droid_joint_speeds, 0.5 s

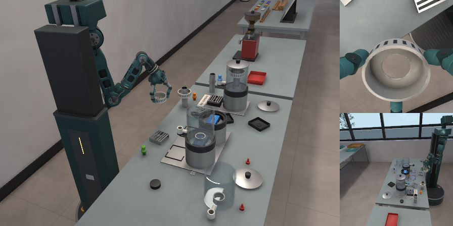R joints 50 2 140 -14 -103 -168, 256 -250 198, -1 -1 -100, -34 94 0, 79, tips 0 -48 153, 41 24 152, -42 24 152. Torso joints 711. Base. Camera -1094 -813 1008, 79 29 -54, 32 -95 -5

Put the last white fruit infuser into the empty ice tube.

[-0.02, 0.01, -0.03, -0.01, 0.02, 0.02, 0.56, 0.000, 0.000, 0.000, 0.000, 0.000, 0.000, 0.000, 0.000, 0.000, 0.000, 0.073, 0.003, 0.101]
